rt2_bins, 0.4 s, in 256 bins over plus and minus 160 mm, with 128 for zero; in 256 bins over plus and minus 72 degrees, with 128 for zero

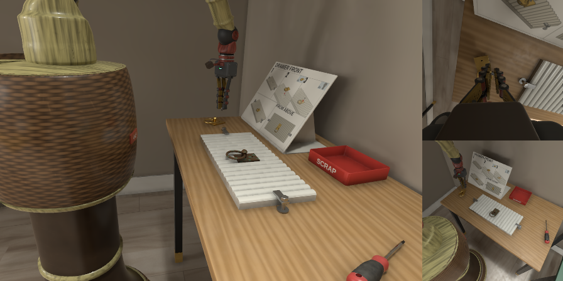R 456 436 74, -1 -2 -100, 59 -80 1, 8. Base. Camera 430 -694 358, -2 93 -37, 100 3 4

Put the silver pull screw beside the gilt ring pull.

0 121 155 109 128 128 132 244 128 128 128
